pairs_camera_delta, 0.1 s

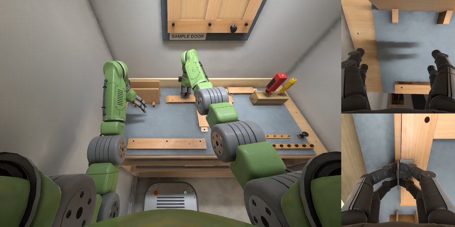R 100 -141 859, 1 56 83, 2 83 -56, 0, tips 18 -5 145, 18 6 145, -18 5 145, -18 -6 145. L -221 -30 721, 0 56 83, 100 0 0, 126, tips 18 74 147, 18 -74 147, -18 -74 147, -18 74 147. Base. Head 0 56. Camera 686, 0 -56 -83

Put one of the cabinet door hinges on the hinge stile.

R: position x=+0 y=+1 z=+1 rotation rx=+0.0 ry=+0.0 rz=+0.2 thumb thumb_x=+0 thumb_y=+28 thumb_z=-18 index index_x=+0 index_y=-40 index_z=-31 middle middle_x=+0 middle_y=-40 middle_z=-32 ring ring_x=+0 ring_y=+39 ring_z=-29 | L: position x=+0 y=+0 z=+0 rotation rx=+0.0 ry=-0.1 rz=+0.0 | base forward=+0 left=+0 turn_left=+0.0
